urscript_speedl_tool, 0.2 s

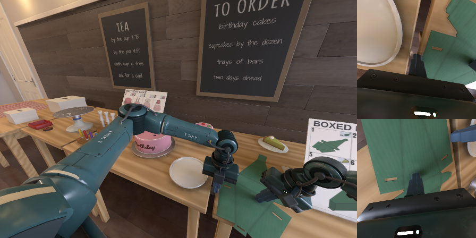R 285 415 275, -32 90 29, -69 -43 58, 0. L 143 419 314, -2 100 0, 92 2 -39, 0. Base. Head 32 23. Camera 431, 0 39 92, 100 0 0

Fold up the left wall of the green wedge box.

speedl(in_tool([0.000, -0.005, 0.009, 0.00, 0.00, 0.00]), a=5) # right
rq_move(255) # right
speedl(in_tool([0.004, 0.022, -0.001, 0.00, 0.00, 0.00]), a=5) # left
rq_move(254) # left
set_base([0.000, 0.000, 0.00])
set_head([0.00, 0.00])
